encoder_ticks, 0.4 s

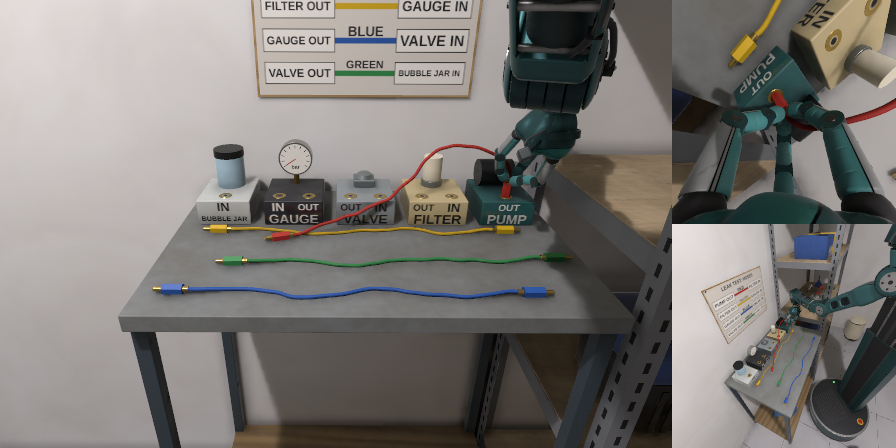R joints 70 45 54 -7 -105 -48, 314 -517 93, 47 -20 -86, 79 -33 51, 3, tips 0 -8 150, 11 7 153, -8 5 153. Torso joints 765. Base. Camera -38 253 384, 66 -61 -45, -68 -73 0
2841,2557,2660,1966,858,1498,3,0,-8,150,11,7,153,-8,5,153,765,0,0,2048

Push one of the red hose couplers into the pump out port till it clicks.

2838,2567,2605,1965,893,1506,0,0,-3,147,-6,-3,144,7,-4,143,764,0,0,2048
